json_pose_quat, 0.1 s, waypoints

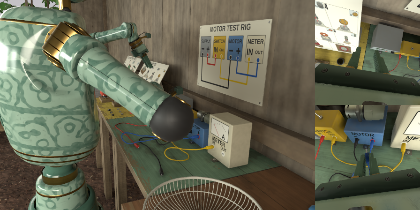R 439 -126 90, 67 26 -69, 36 -93 0, 10. L 480 353 273, 51 -1 -86, -2 -100 0, 34. Base. Camera 44 -893 406, 35 90 -26, 93 -36 0
{"right": {"position": [0.439, -0.126, 0.090], "rotation": [0.071, -0.905, -0.166, -0.385], "gripper": 0.010}, "left": {"position": [0.480, 0.353, 0.273], "rotation": [0.001, 0.964, -0.010, 0.266], "gripper": 0.034}, "base": [0.000, 0.000, 0.000]}

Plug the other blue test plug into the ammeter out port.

{"right": {"position": [0.443, -0.228, 0.090], "rotation": [0.030, -0.917, -0.072, -0.392], "gripper": 0.000}, "left": {"rotation": [0.000, 0.963, -0.009, 0.268]}}
